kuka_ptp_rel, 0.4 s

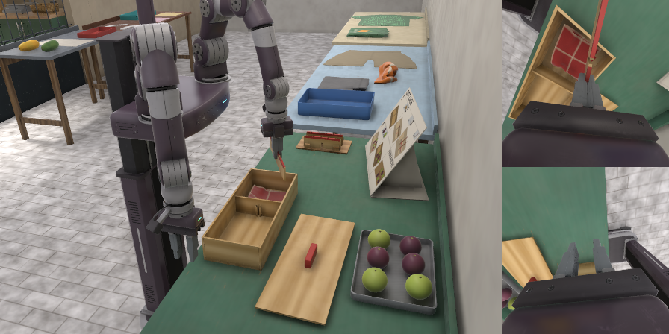R joints 56 42 27 97 1 13 -147, 268 -494 138, 1 -1 -100, -100 -1 -1, 30. L joints -31 22 46 94 -2 19 -30, 350 16 180, 0 2 -100, 89 46 0, 4. Torso joints 850. Base. Camera 729 -1245 809, -31 83 -46, 94 33 -4

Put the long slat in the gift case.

R: PTP_REL {A1 -0.03, A2 -0.07, A3 0.03, A4 0.09, A5 -0.05, A6 -0.06, A7 0.08}
L: PTP_REL {A1 -12.52, A2 7.32, A3 -4.71, A4 -9.13, A5 -0.56, A6 6.24, A7 2.96}
L: GRIP(0.0)
